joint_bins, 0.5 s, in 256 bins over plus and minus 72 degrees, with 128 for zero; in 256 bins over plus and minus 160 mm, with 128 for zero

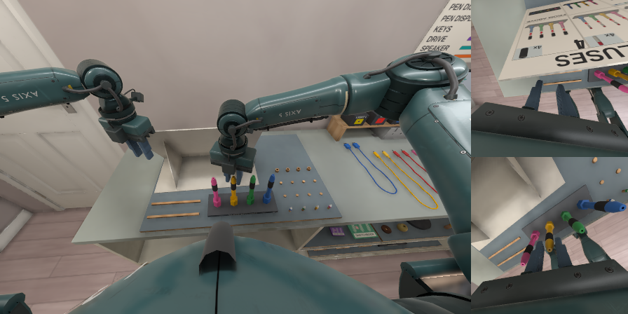R joints 101 19 -106 105 -83 75 -75, 395 -22 171, 0 0 -100, -36 -93 0, 23. L joints 107 50 -105 103 -81 86 -151, 462 239 233, 1 1 -100, -36 -93 -1, 28. Torso joints 407. Base. Head -4 46. Camera 110 -6 557, 70 -5 -71, -8 -100 0

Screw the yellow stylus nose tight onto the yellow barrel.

128 128 128 128 128 127 108 36 128 128 128 128 128 128 128 66 128 128 128 128 128 128
